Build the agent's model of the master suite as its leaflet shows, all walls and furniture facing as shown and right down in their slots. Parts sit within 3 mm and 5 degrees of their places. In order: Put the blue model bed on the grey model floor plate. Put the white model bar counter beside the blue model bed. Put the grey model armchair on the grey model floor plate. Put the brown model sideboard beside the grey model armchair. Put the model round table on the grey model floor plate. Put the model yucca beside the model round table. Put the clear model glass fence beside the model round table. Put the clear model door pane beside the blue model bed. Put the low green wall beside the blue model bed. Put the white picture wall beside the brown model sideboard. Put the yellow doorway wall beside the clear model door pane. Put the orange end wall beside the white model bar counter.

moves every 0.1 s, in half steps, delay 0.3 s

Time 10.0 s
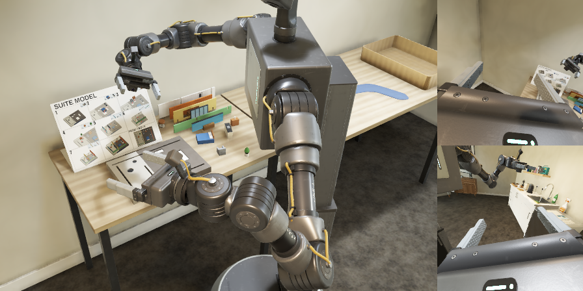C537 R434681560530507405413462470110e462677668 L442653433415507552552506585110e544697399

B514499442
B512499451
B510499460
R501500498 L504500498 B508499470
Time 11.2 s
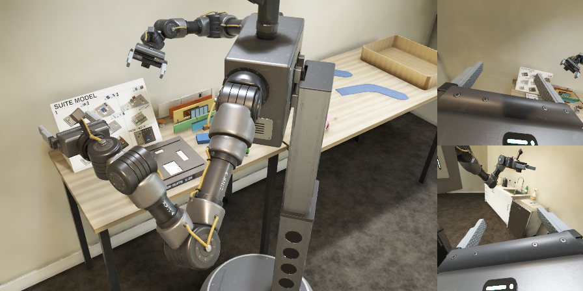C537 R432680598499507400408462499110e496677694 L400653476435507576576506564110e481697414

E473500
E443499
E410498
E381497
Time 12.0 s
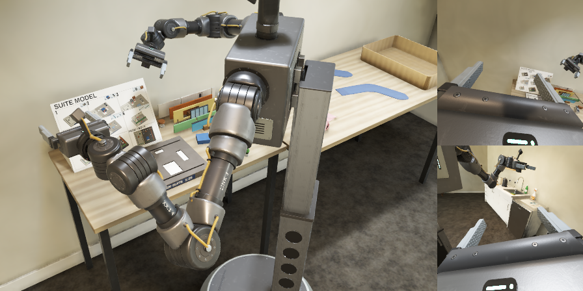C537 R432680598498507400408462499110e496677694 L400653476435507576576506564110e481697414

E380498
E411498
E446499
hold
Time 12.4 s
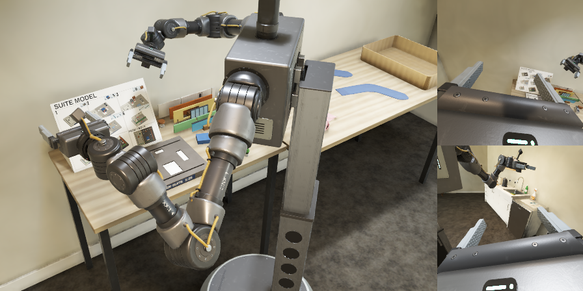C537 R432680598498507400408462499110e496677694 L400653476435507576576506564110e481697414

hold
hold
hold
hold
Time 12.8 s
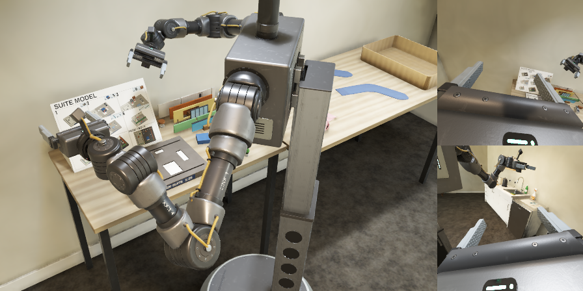C537 R432680598498507400408462499110e496677694 L400653476435507576576506564110e481697414

hold
R510514510501504499494
R520528520503508494487
R534548534506514489500
R545562545508520486494
R557582557511528480500
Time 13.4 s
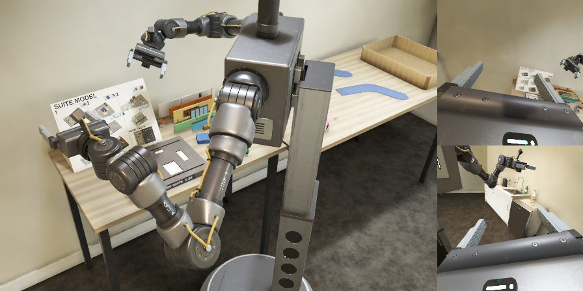C537 R432681598498507400407462499110e497677694 L400653476435507576576506564110e481697414

R562594565516534476493
R567604569518540470500
R565604571520544469494
R565604571520548466500
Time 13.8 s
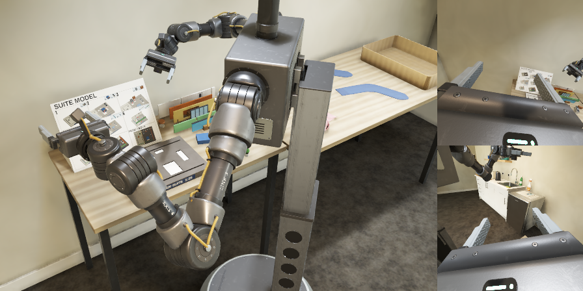C537 R440693607486513402405471510091e512680701 L400653476436507576576506564110e481697414

R564600569520548466500
R564598569520546466500
R562596568520546466500
R561596569521548467500
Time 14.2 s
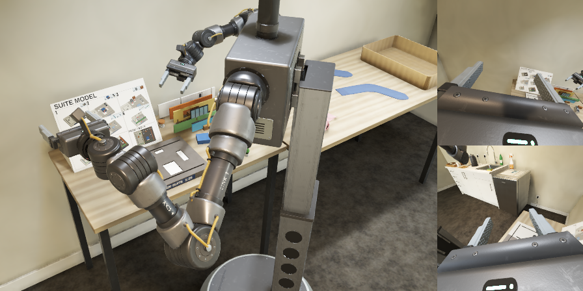C537 R453713621463531413407488535078e536677707 L400653476436507576576506564110e481697414

R564596569521548467500
R566596572520548466500
R571600574520548466500
R571602574520546466500
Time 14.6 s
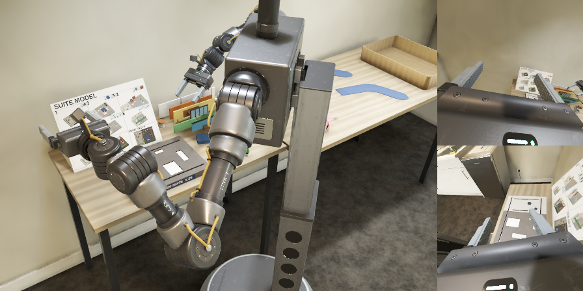C537 R465733634447552433422501562078e552670709 L400653476436507576576506564110e481697414

R575606575520544466500
R568606571520542469500
R558608566518538473500
R540606551516534476500
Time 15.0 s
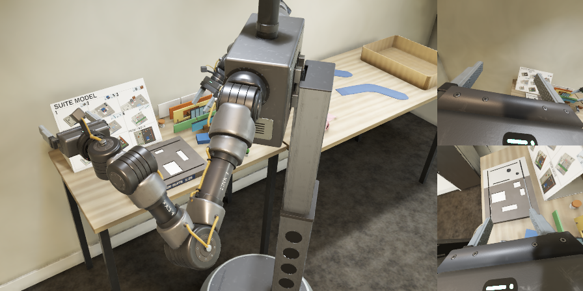C537 R478752649444572460447506584078e559666709 L400653476436507576576506564110e481697414

R520596537513528479500e476556490
R501580518508520486500e469556489
R490564510
R487546501503504497500
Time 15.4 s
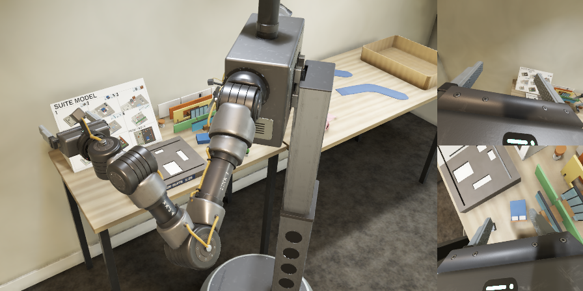C537 R490773662451586483472503596078e560672707 L400653476435507576576506564110e481697414

R489530500
R492516497
R496510499
hold
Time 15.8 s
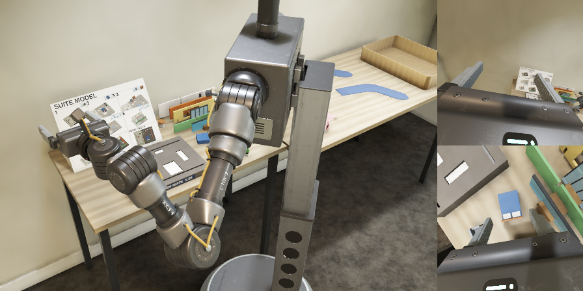C537 R489787665456589491481500598078e555682705 L400653476435507576576506564110e481697414

hold
hold
R490514499
R482532499
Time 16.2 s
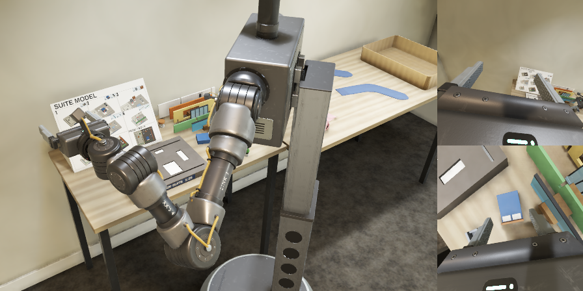C537 R488789664456589491481500598078e554685704 L400653476435507576576506564110e481697414

R475544497
R476546496
R479540496
R484530496
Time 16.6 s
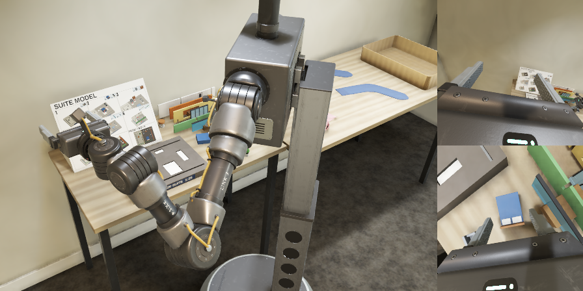C537 R486793664456589491481500598078e552687703 L400653476435507576576506564110e481697414

R492518497
R496510499
R499504501
R499502501
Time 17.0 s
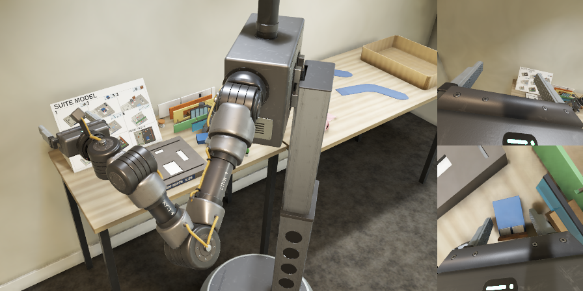C537 R482801663456589491481500598078e549694700 L400653476435507576576506564110e481697414

hold
R500500500500500500460
R500500500500500500460
R500500500500500500460
R500500500500500500460
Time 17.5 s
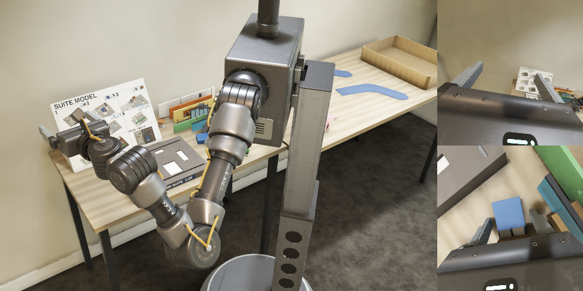C537 R481802663456589491481500598078e548695700 L400653476435507576576506564110e481697414

R500500500500500500490
R500500500500500500490
R500500500500500500490
hold
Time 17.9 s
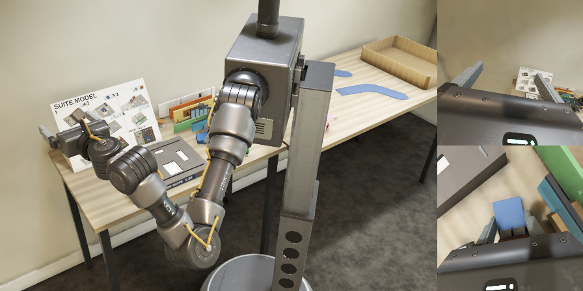C537 R481802663456589491481500598055e548695700 L400653476435507576576506564110e481697414

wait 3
R499482496
R496464490500504500500
R486454477500516500500
R476454462500528500500
R465462442500536500500
R459472434500540500500
R455482426500540500500
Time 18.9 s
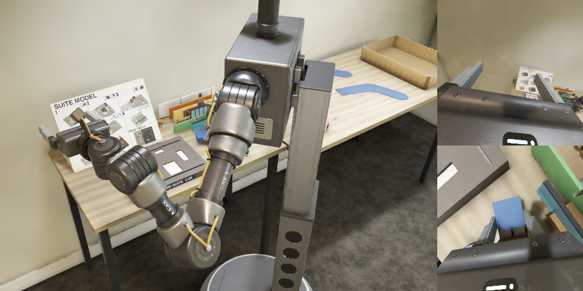C537 R480796662456589493485500599055e548693701 L400653476435507576576506564110e481697414

R456488425500540500500
R459492428500540500500
R462496434500540500500
R462496436500538500500
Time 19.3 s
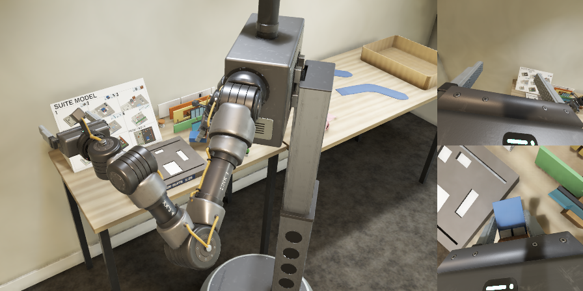C537 R473790649456589505511500599055e542701696 L400653476435507576576506564110e481697414

R463496438500540500500
R465494436500540500500
R467496436501540499500
R463496426501540499500
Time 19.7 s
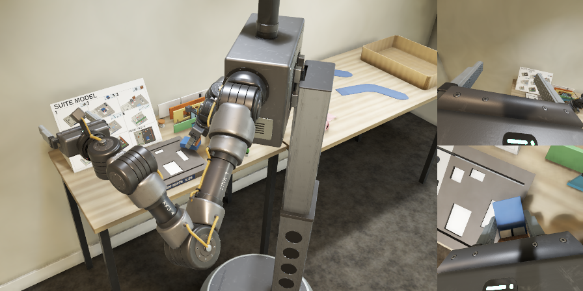C537 R465789636458589516537501593055e533715684 L400653476435507576576506564110e481697414

R458498418501540499500
R456500419501536501500
R459506428500534500500
R470510445500530500500
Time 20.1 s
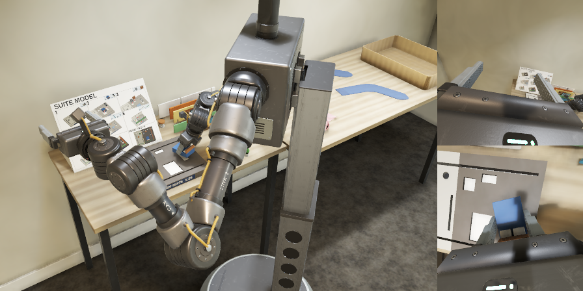C537 R458788623465590527560500580055e531734658 L400653476435507576576506564110e481697414

R480514460500526500500
R490516476500520500500
R494516489500512500500
R497512494
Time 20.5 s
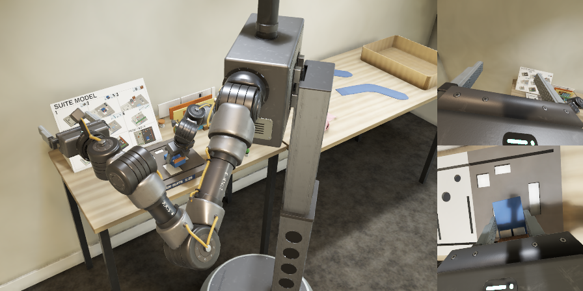C537 R450789608472590535578500563055e519738642 L400653476435507576576506564110e481697414

R499510499
R501506499499500501500
hold
hold
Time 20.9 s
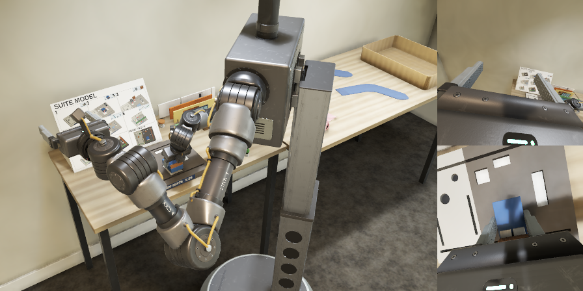C537 R449792605475589538583500555055e515737638 L400653476435507576576506564110e481697414

hold
hold
hold
hold
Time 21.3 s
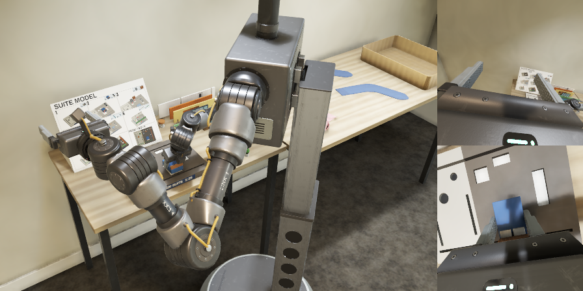C537 R449793605475589537583500555055e515737639 L400653476435507576576506564110e481697414

R499498501
R497500500501500499500
hold
R499504499
R500506500
R500508500
R500508500
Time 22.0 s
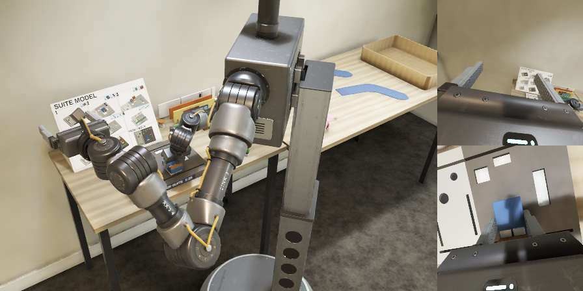C537 R449793605475589538583500555055e514737638 L400653476435507576576506564110e481697414

R500508500
R500508500
R501508501
hold
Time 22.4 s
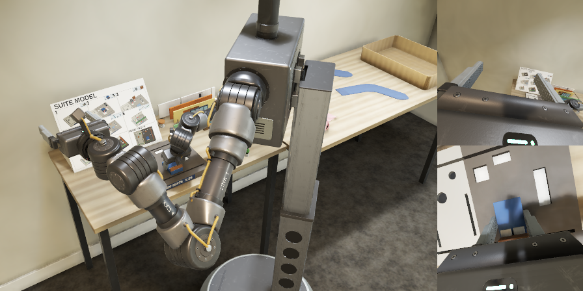C537 R449794605475589538583500555055e513737638 L400653476435507576576506564110e481697414

hold
hold
R500502500499500499510
R500502500499500499508
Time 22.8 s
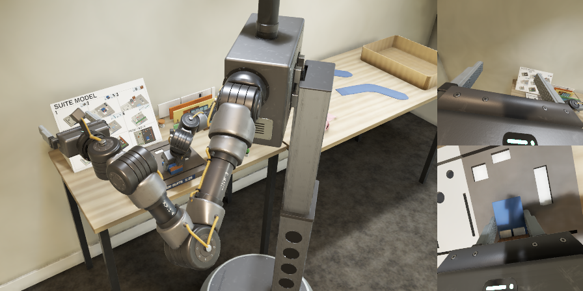C537 R449796605475589538583500555055e513736639 L400653476435507576576506564110e481697414

hold
hold
hold
hold
hold
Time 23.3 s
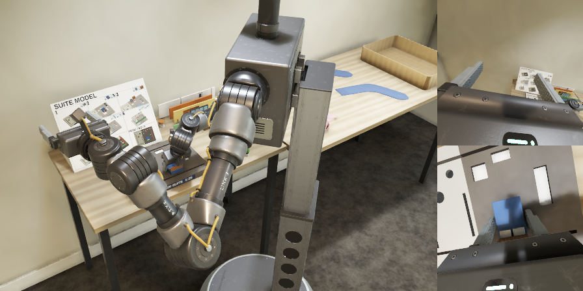C537 R449796605475590537583500555063e513737639 L400653476435507576576506564110e481697414

hold
R500482500
R503462503500498500500
R517448520500488500500
R537450540500478500507
R557462562499472499500
R569474578499470499512
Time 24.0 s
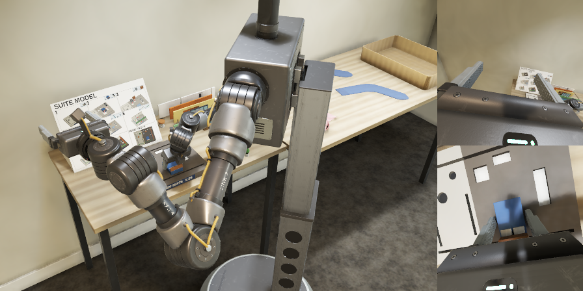C537 R449792605475590537583500556063e515737638 L400653476435507576576506564110e481697414

R578488586499468499500
R578494586500466500507
R578498583500462497500
R575498581500460497507
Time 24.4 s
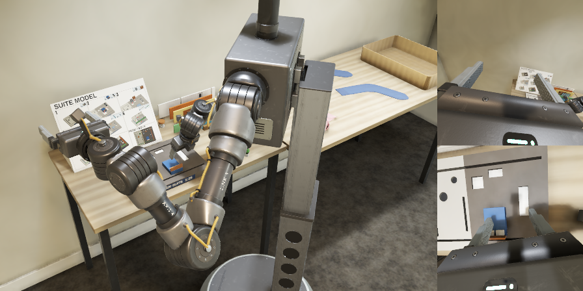C537 R458784615470590531573500569078e532739645 L400653476436507576576506564110e481697414

R575500578500460497500
R574498579499460499507
R574502579497460497500
R574502579497458497500
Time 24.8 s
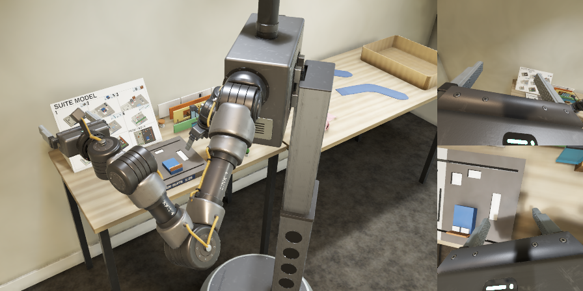C537 R473784632465591522553500585092e554733661 L400653476436507576576506564110e481697414

R575500578499458499500
R576496579500460497500
R579498582500464497500
R578498583500468497500
